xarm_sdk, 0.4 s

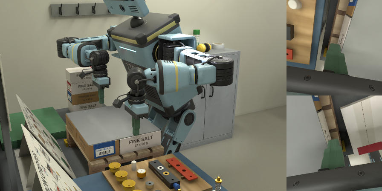R 341 63 947, 2 4 -100, -10 -99 -4, 0. L 380 455 945, 1 -2 -100, -10 -99 2, 0. Base. Camera 937 1412 1453, -50 -81 -31, -85 53 -1
right.set_servo_cartesian([341.3, 63.5, 947.4, -177.7, -0.8, -5.9])
right.set_gripper_position(0)
left.set_servo_cartesian([380.3, 455.1, 945.3, 178.7, -1.0, -5.7])
left.set_gripper_position(0)
base.move(0.0, 0.0, 0.0)

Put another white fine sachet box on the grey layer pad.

right.set_servo_cartesian([338.5, 55.3, 1037.3, -177.5, 0.1, -7.4])
left.set_servo_cartesian([387.4, 453.0, 1039.9, 178.5, -0.4, -7.2])
left.set_gripper_position(2)
base.move(-0.2, -0.2, 0.0)
